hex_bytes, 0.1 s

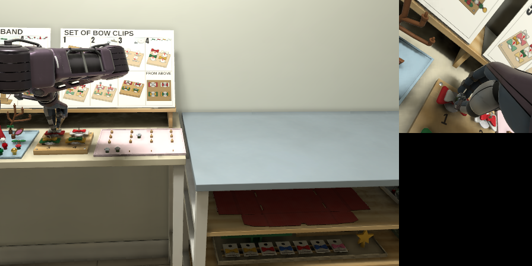R -486 521 1290, -1 100 -1, 5 1 100, 12, tips 13 27 105, 20 52 105, 5 52 106, -8 35 52, -18 33 48. Base. Camera 578, 1 38 92, 100 -3 0

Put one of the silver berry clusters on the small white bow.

80A7FD80C800800800E498007EA80780080080080180D806800800800800800800800800800
